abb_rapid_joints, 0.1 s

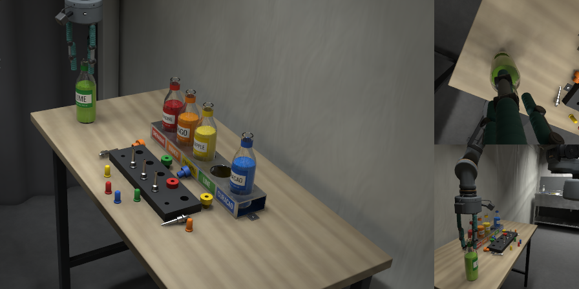R joints -39 1 59 97 -7 27 -39, 490 341 176, 0 1 -100, 94 -34 0, 46. Torso joints 934. Camera -137 -1221 883, 51 71 -49, 84 -54 9
MoveAbsJ [-38.8,0.7,58.8,97.3,-6.6,27.3,-39.3], vmax, fine, tool0;
g_MoveTo 45.5;
Set_torso [933.5];

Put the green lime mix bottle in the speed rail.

MoveAbsJ [-38.8,0.7,58.8,97.3,-6.6,27.2,-39.3], vmax, fine, tool0;
g_MoveTo 15.5;
